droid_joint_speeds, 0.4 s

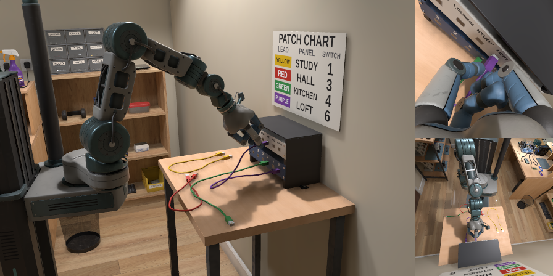R joints 62 -82 11 116 9 16 98, 613 -24 976, 60 7 -79, 12 -99 0, 3, tips 0 -10 157, -15 0 130, 0 11 158, 23 0 97. Torso joints 565. Base. Camera 233 -1149 1372, 18 94 -30, 98 -20 -4

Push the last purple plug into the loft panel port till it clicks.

[0.00, 0.00, -0.01, 0.01, 0.00, 0.00, 0.00, 0.98, 0.000, -0.017, -0.002, 0.000, 0.000, 0.000, 0.000, 0.040, 0.011, 0.000, 0.000, 0.000, 0.000, 0.000, 0.000, 0.000]
